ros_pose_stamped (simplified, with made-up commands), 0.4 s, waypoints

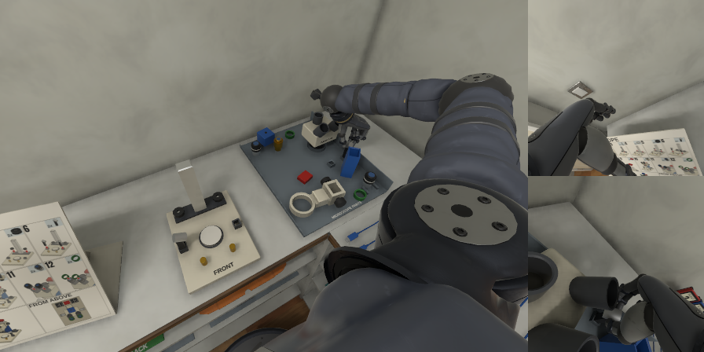R 390 -667 82, -16 3 -99, -20 -98 0, 16, tips 15 31 124, 24 62 125, 7 62 125, -10 40 61, -21 40 56. L 550 200 443, 0 0 -100, -100 0 0, 96, tips 15 12 123, 21 -106 124, 4 -106 125, -13 -107 122, -28 -104 102. Base. Head -40 50. Camera 109 -50 645, 49 -41 -77, -64 -76 0
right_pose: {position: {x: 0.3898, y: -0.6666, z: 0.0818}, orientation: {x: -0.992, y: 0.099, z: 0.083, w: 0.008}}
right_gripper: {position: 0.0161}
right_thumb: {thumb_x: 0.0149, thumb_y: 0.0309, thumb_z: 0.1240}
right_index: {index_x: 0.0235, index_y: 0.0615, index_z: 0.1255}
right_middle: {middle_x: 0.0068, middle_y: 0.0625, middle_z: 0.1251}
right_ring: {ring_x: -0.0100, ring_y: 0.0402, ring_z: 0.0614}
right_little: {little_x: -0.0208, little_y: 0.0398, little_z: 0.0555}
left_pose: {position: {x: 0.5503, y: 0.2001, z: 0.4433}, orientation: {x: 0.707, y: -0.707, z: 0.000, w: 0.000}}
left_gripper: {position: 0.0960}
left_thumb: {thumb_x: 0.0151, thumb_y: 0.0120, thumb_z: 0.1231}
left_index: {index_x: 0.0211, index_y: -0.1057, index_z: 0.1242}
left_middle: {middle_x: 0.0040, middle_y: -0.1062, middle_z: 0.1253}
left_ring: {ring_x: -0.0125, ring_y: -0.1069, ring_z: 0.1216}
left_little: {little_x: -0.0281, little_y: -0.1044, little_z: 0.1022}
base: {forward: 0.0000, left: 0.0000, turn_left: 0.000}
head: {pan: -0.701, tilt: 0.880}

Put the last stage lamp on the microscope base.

right_pose: {position: {x: 0.3895, y: -0.6663, z: 0.1070}, orientation: {x: -0.992, y: 0.099, z: 0.083, w: 0.008}}
right_gripper: {position: 0.0014}
right_thumb: {thumb_x: 0.0173, thumb_y: 0.0520, thumb_z: 0.1167}
right_index: {index_x: 0.0217, index_y: 0.0497, index_z: 0.1215}
right_middle: {middle_x: 0.0062, middle_y: 0.0535, middle_z: 0.1213}
right_ring: {ring_x: -0.0099, ring_y: 0.0411, ring_z: 0.0577}
right_little: {little_x: -0.0209, little_y: 0.0397, little_z: 0.0528}
left_pose: {position: {x: 0.5502, y: 0.2001, z: 0.4434}, orientation: {x: 0.707, y: -0.707, z: 0.000, w: 0.000}}
head: {pan: -0.700, tilt: 0.877}
